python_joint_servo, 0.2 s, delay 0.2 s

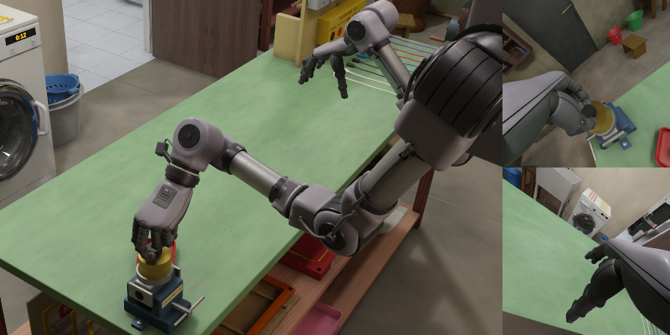R joints 17 1 113 1 -92 1, 530 -277 287, 0 0 -100, 100 0 0, 96, tips 15 -12 123, 26 105 124, 5 106 125, -16 106 122, -40 102 103. L joints 20 -7 78 -44 -98 89, 499 326 170, 0 0 -100, 5 -100 0, 22, tips 16 -28 124, 22 -66 125, 5 -64 125, -11 -40 64, -27 -38 58. Torso joints 658. Base. Camera -201 990 987, 50 -67 -55, -78 -62 6
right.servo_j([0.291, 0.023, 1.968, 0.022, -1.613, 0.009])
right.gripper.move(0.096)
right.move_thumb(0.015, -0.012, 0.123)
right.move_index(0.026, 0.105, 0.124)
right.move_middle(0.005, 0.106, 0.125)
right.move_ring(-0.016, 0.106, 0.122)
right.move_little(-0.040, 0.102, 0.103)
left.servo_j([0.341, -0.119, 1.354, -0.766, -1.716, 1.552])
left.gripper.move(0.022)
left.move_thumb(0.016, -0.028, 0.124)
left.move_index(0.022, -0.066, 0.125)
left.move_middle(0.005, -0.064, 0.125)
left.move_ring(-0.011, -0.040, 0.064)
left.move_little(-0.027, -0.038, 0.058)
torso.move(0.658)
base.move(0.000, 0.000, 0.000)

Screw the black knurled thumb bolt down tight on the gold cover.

right.servo_j([0.290, 0.022, 1.968, 0.021, -1.612, 0.009])
left.servo_j([0.126, -0.043, 1.693, -0.482, -1.342, 0.747])
left.gripper.move(0.007)
left.move_thumb(0.016, -0.042, 0.121)
left.move_index(0.021, -0.058, 0.123)
left.move_middle(0.005, -0.057, 0.122)
left.move_ring(-0.011, -0.040, 0.060)
left.move_little(-0.027, -0.038, 0.055)
